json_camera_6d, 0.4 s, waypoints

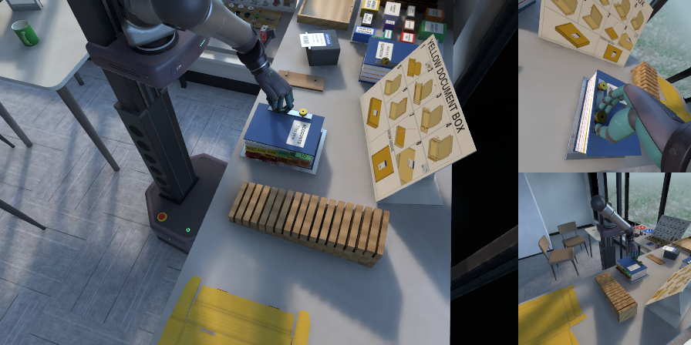R 60 -209 1053, 1 54 84, 81 49 -32, 30, tips 14 24 124, 24 69 125, 6 69 125, -10 40 66, -21 39 60. Base. Camera 882, -2 -54 -84
{"arm": {"position": [0.060, -0.209, 1.053], "rotation": [0.583, -0.690, 0.429, 0.812, 0.486, -0.323], "gripper": 0.030, "thumb": [0.014, 0.024, 0.124], "index": [0.024, 0.069, 0.125], "middle": [0.006, 0.069, 0.125], "ring": [-0.010, 0.040, 0.066], "little": [-0.021, 0.039, 0.060]}, "base": [0.000, 0.000, 0.000]}

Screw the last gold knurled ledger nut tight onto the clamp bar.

{"arm": {"position": [0.060, -0.210, 1.053], "rotation": [0.534, -0.719, 0.445, 0.845, 0.444, -0.297], "gripper": 0.028, "thumb": [0.015, 0.026, 0.124], "index": [0.024, 0.067, 0.125], "middle": [0.006, 0.066, 0.125], "ring": [-0.010, 0.040, 0.066], "little": [-0.021, 0.039, 0.060]}, "base": [0.000, 0.000, 0.000]}
